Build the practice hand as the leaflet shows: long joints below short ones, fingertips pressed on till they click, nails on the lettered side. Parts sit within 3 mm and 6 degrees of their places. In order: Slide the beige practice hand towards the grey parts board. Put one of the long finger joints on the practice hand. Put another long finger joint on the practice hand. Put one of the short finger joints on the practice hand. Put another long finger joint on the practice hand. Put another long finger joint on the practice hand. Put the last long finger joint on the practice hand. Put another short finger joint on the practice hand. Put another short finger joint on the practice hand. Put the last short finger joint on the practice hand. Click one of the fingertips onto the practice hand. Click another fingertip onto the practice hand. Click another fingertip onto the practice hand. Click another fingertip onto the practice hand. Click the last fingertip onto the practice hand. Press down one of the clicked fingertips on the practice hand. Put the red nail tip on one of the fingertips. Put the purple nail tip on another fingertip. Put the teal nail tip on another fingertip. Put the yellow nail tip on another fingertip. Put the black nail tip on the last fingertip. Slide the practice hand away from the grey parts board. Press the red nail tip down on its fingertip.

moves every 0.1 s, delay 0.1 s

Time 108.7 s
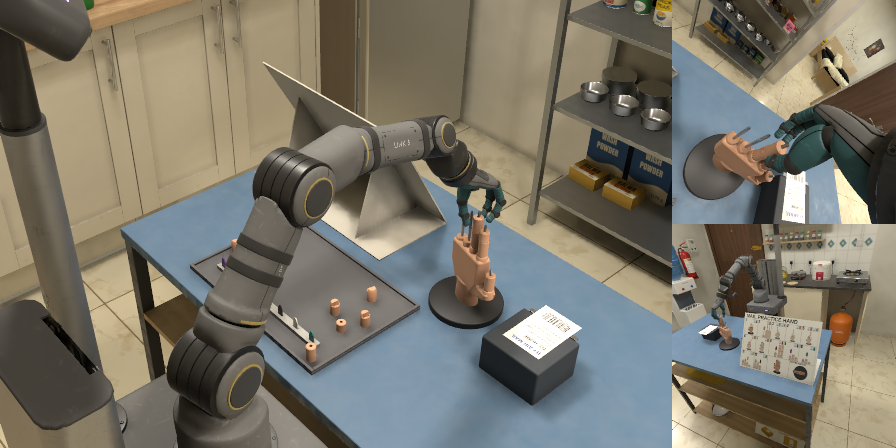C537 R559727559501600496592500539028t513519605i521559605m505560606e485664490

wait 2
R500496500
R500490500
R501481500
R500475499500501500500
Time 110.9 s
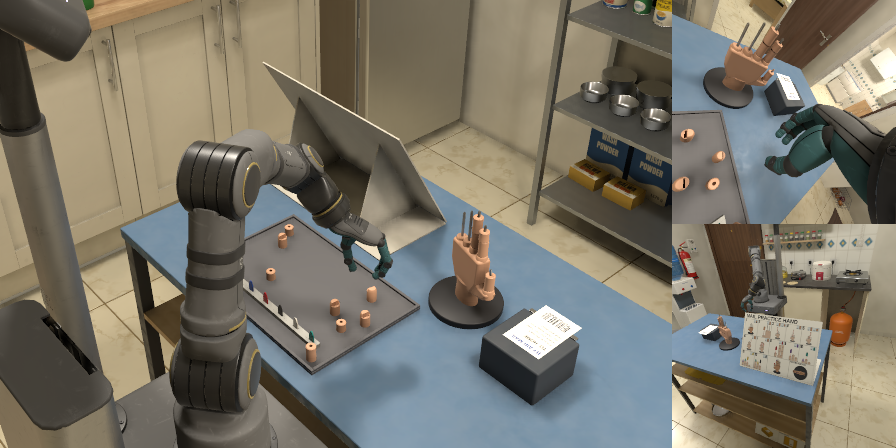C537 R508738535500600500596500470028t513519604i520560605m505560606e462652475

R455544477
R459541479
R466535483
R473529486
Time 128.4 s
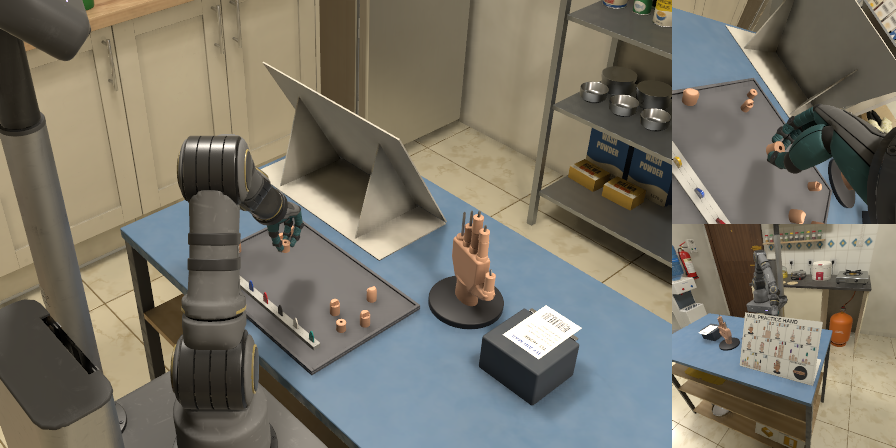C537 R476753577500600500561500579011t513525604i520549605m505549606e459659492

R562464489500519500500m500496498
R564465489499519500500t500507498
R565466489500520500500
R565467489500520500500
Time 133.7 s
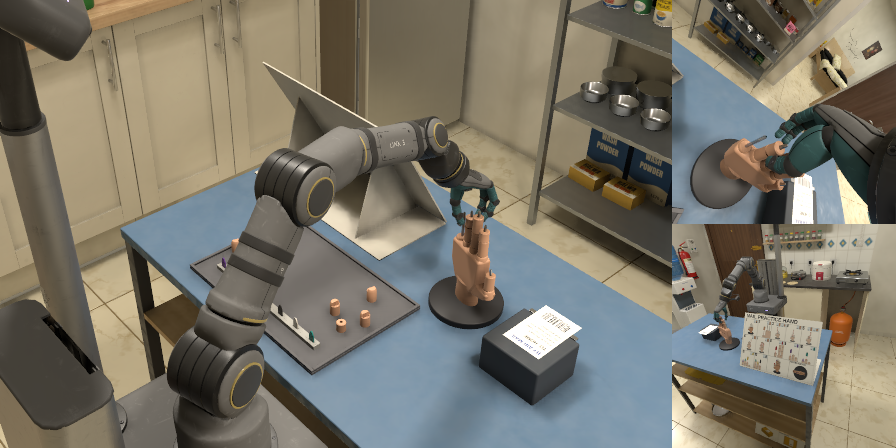C537 R557731564503600496592499539028t513519604i520559605m505560605e485667493

hold
R501497499
R501493499
R501484500
R500473500500501500500
R498465499500504500500
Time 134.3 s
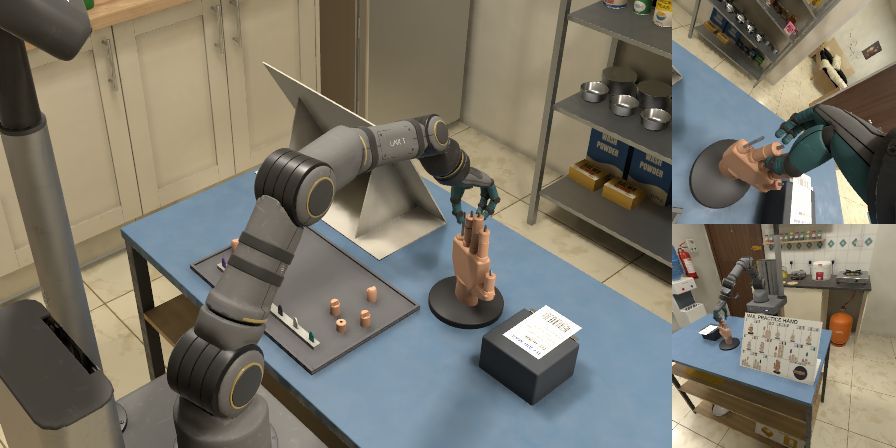C537 R557729564503600496592499539028t513519604i520559605m505560605e485666493

R493461497500508500500
R485465494501511500500
R475474490501512500500
R465489486501514501500
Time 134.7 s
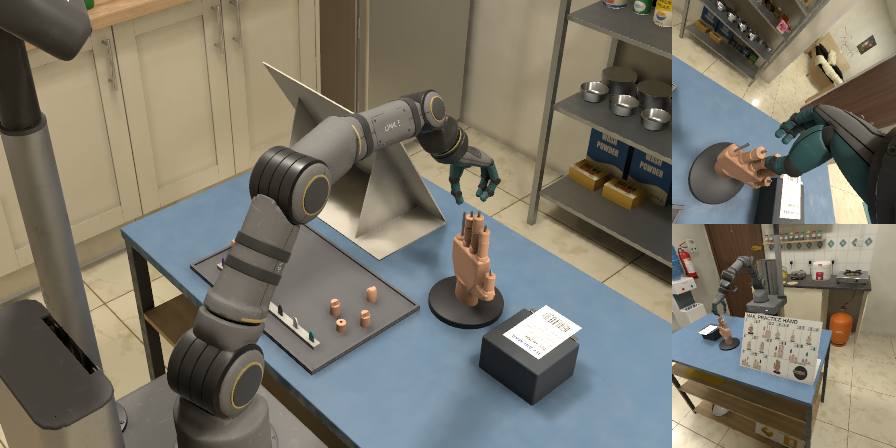C537 R555718564503600496594499533028t513519604i520559605m505560605e483665492

R455504483501516501500
R448519481501519501500
R445530479500521500500
R445538479500522500500
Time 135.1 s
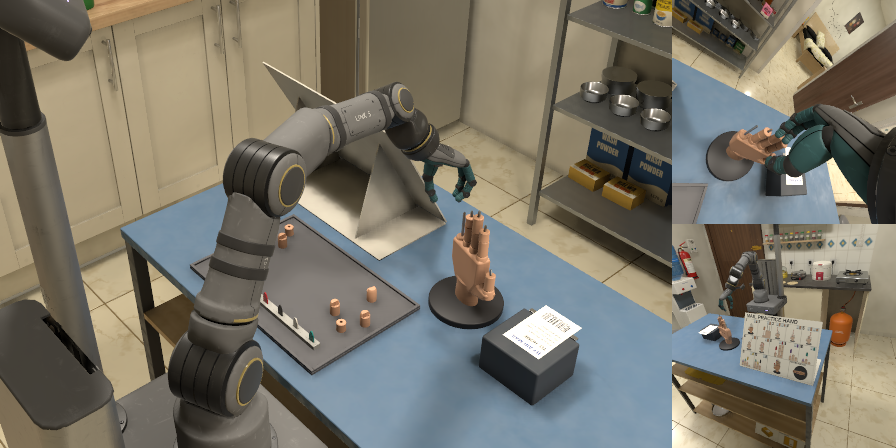C537 R543717559502600497599499517028t513519604i520559605m505560605e474659488

R447542479500522500500
R449546480501522500500
R450548481501522501500
R452550481501522501500
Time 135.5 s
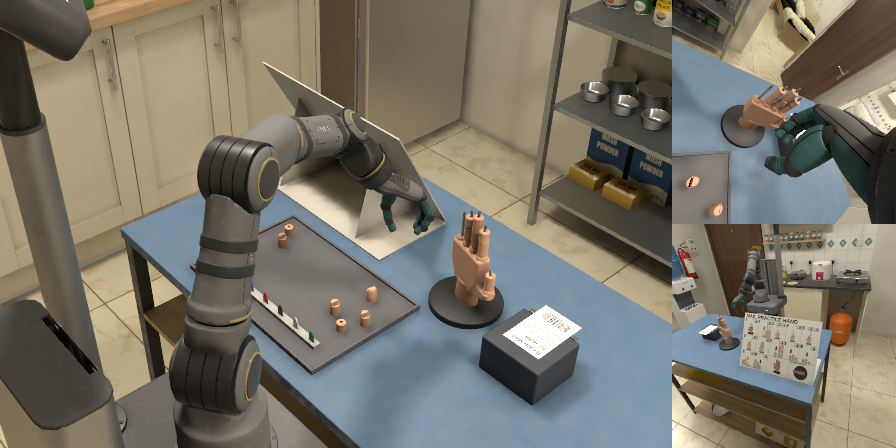C537 R525730553501600498600499493028t513519604i520559605m505560605e467656486

R453551482501522501500
R456550483501521500500
R459548484501520500500
R465543486501517500500
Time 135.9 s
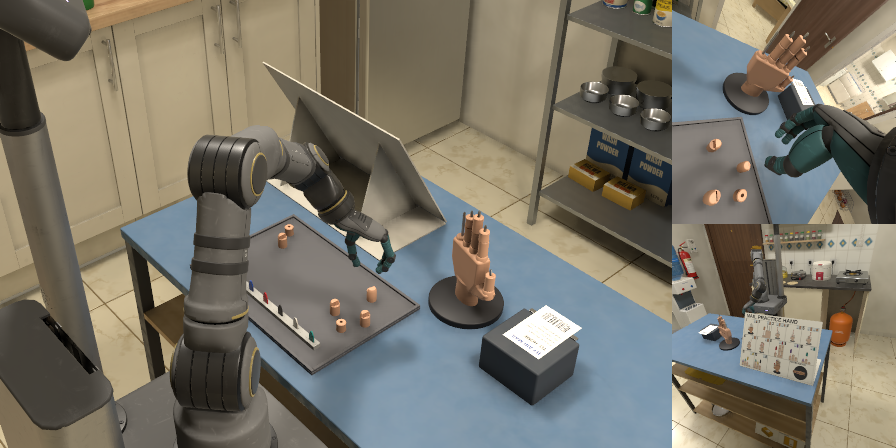C537 R510746547500600499595500470028t513519604i520559605m505560605e463658489

R471537488500515500500
R478528491500511501500
R485520494500508501500
R491512496
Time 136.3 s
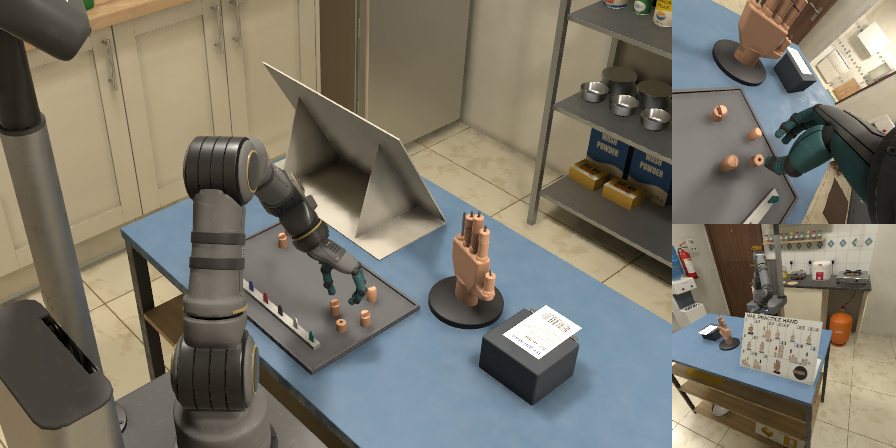C537 R500758544500600500589500454028t513519604i520559605m505560605e461661495

R496506498500503500500
hold
hold
R501500499
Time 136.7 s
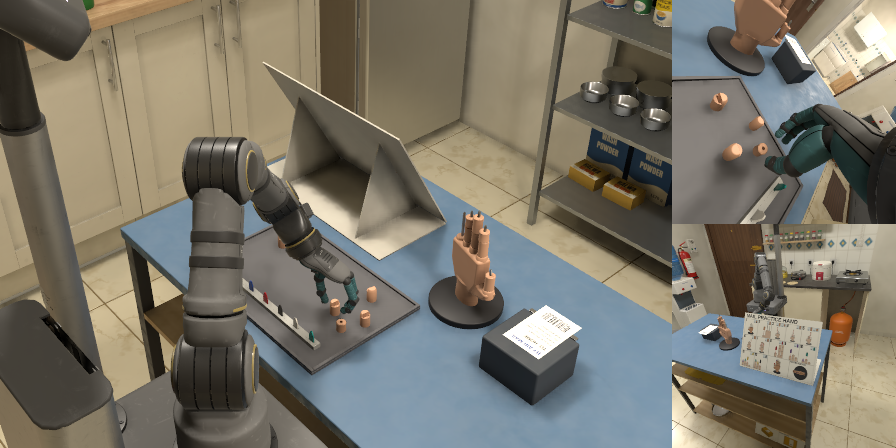C537 R497761543500600500587500450028t513519604i520559605m505560605e460662497

hold
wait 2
R504505499
R506510498
R508518498e506507508
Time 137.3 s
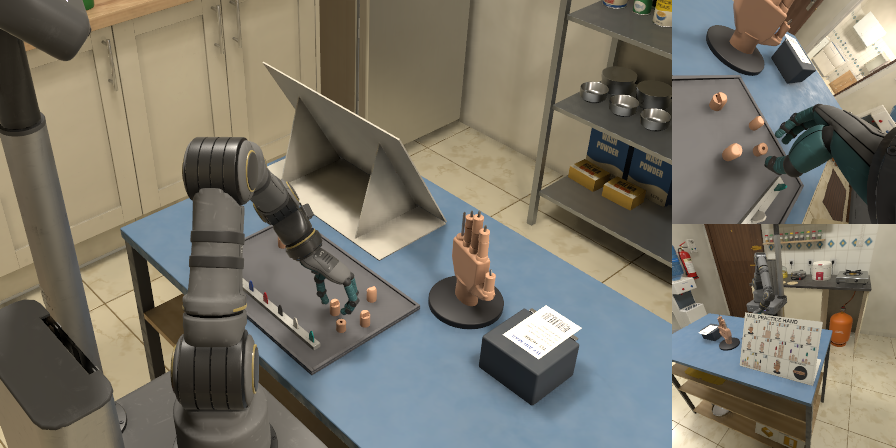C537 R498762543500600500587500450028t513519604i520559605m505560605e460662497

R508523498
R507524498
R504522499
R502517499
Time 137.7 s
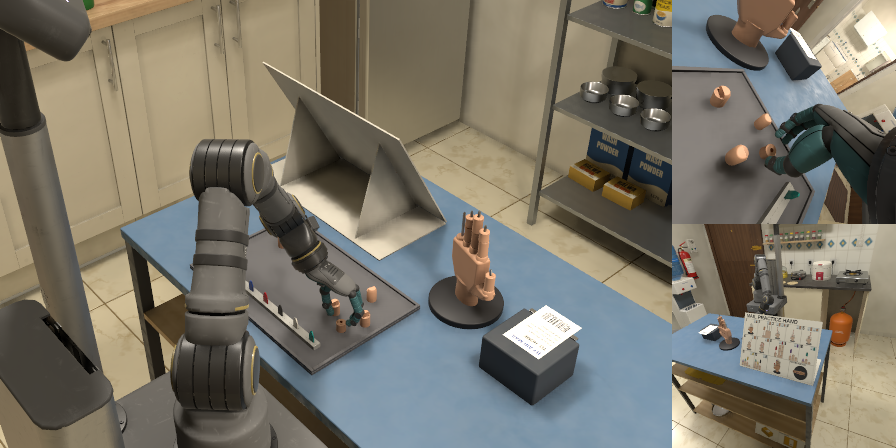C537 R500769542500600500587500450028t513519604i520559605m505560605e462665500

R501511499
R501506499
hold
hold
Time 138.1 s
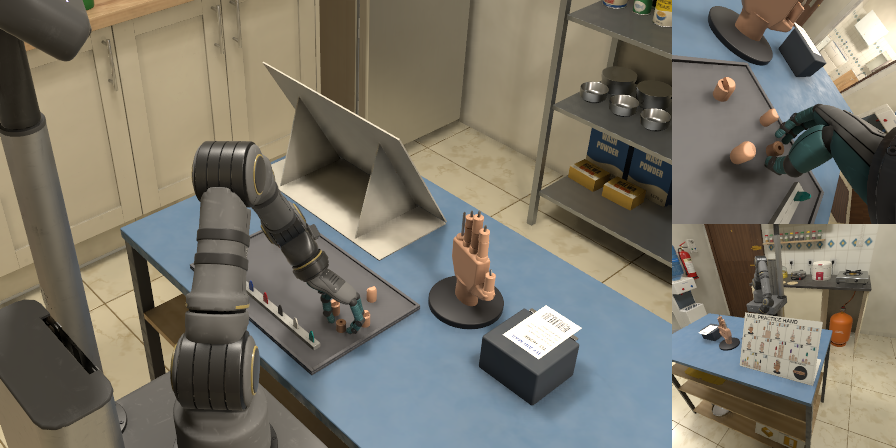C537 R500773542500600500587500450028t513519604i520559605m505560605e462667502

hold
Rt500503500i500497500m500497500
Rt500505500i500494500m500495500
hold
Rt500504500i500494500m500495500
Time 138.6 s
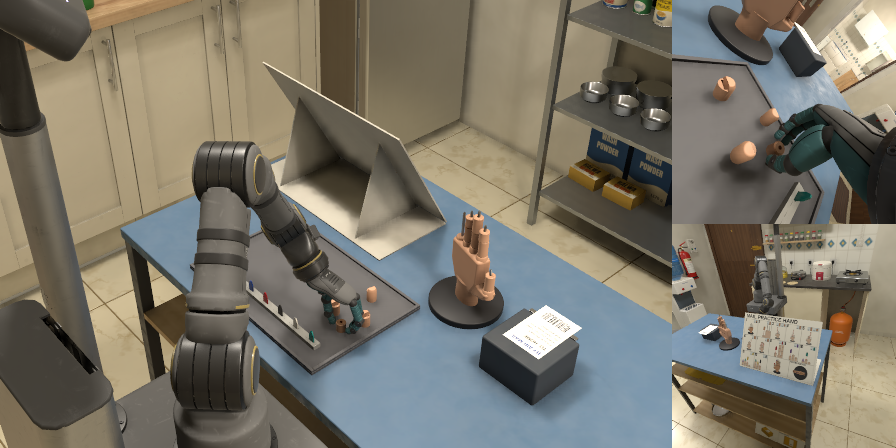C537 R500773542500600500587500450022t513522604i520556606m505557605e462667502

Rt500504500i500494500m500495500
Ri500494500m500495500
Rt500503500i500494500m500495500
Rt500499500m500495500
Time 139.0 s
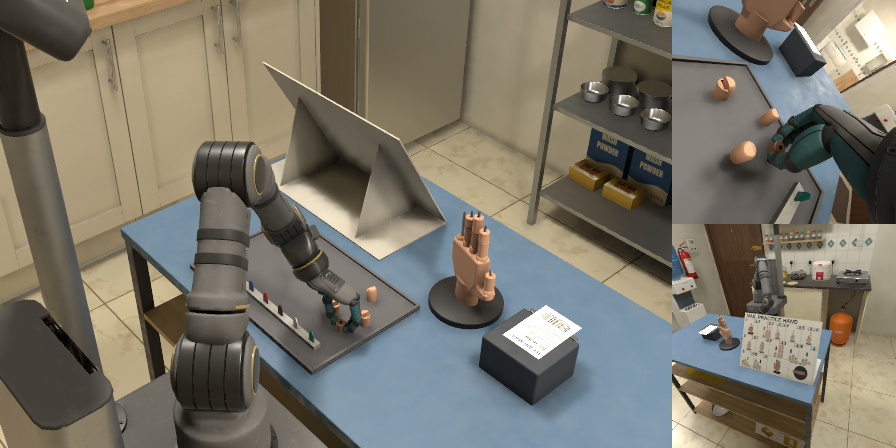C537 R500773542500600500587500450013t513525604i520550606m505551605e462667502

Rt500504499i499498499m500499499
Rt501509497i499497498m500498498
hold
R501495500t501509498i499496499m500497499
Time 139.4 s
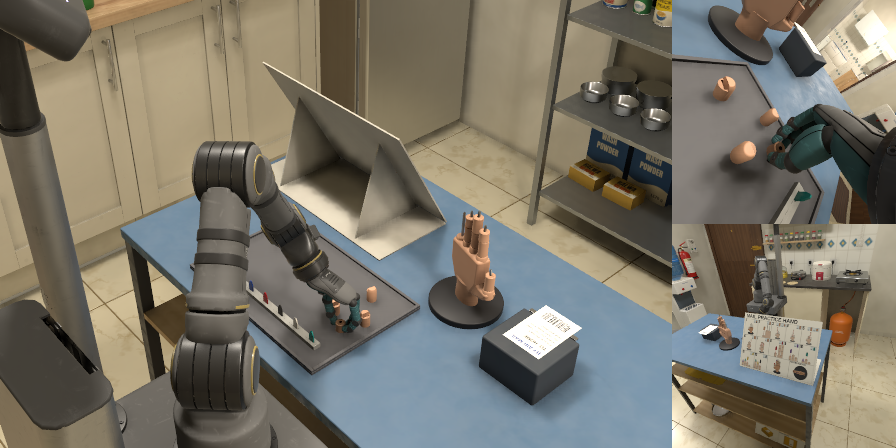C537 R500773542500600500587500450011t513526604i520548605m506550605e462667502

R501489500
R501478499t500507499m499496499
R501469500
R503465503500497500500
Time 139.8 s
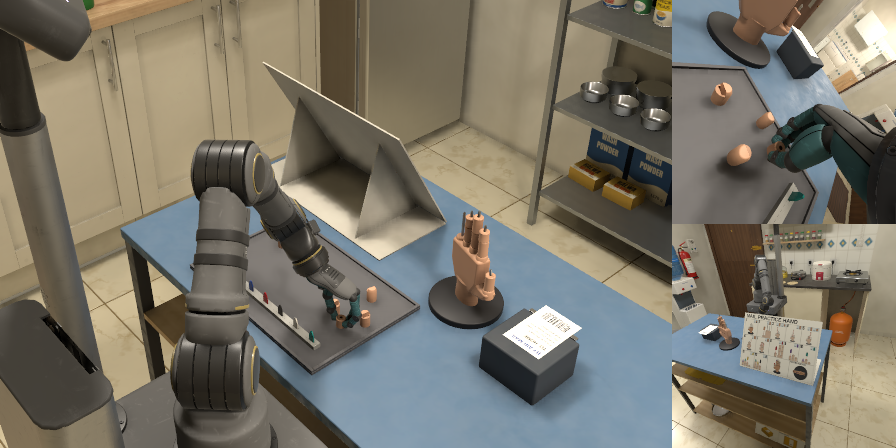C537 R500769542500600500587500450011t513526604i520548606m505551605e462666501

R506465507500494500500
R514465517500488500500
R523462526500484500500
R533459534500479500500
